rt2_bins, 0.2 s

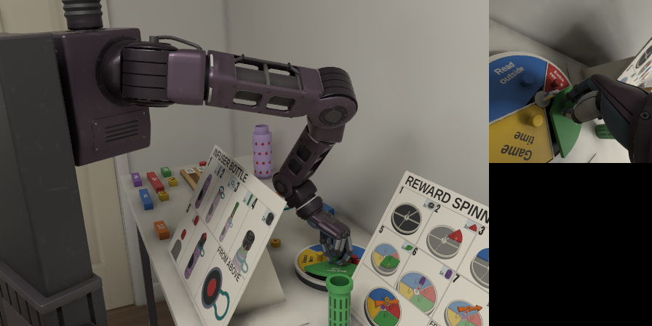R 415 -283 50, -11 -8 -99, 36 -93 4, 5, tips 13 31 104, 20 48 105, 6 48 105, -9 36 47, -18 35 43. Base. Camera -388 -830 596, 67 68 -31, 70 -71 -5

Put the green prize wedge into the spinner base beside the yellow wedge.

0 128 127 127 124 131 119 255 128 128 128 128 128 128 128 128 128 128 128 128 128 128 128 128 128 128
